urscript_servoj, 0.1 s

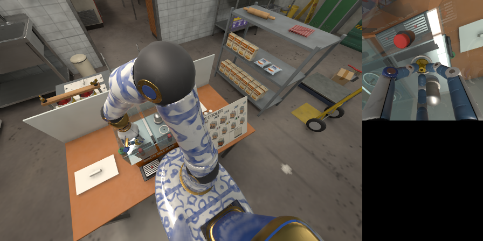R joints -23 14 11 127 -7 40 0, 357 184 267, 2 -3 -100, 77 64 -1, 18, tips 0 -18 146, 14 8 145, -16 8 146. Torso joints 588. Base. Camera 2 117 879, 47 -27 -84, -49 -87 0
servoj([-0.4092, 0.2454, 0.1887, 2.2141, -0.1300, 0.6919, -0.0057])
rq_move(222)
set_thumb([0.000, -0.018, 0.146])
set_index([0.014, 0.008, 0.145])
set_middle([-0.016, 0.008, 0.146])
set_torso([0.588])
set_base([0.000, 0.000, 0.0000])

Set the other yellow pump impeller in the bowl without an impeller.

servoj([-0.3924, 0.1650, 0.1959, 2.1670, -0.0948, 0.8176, -0.0303])
rq_move(210)
set_thumb([0.000, -0.021, 0.147])
set_index([0.018, 0.010, 0.146])
set_middle([-0.018, 0.011, 0.147])
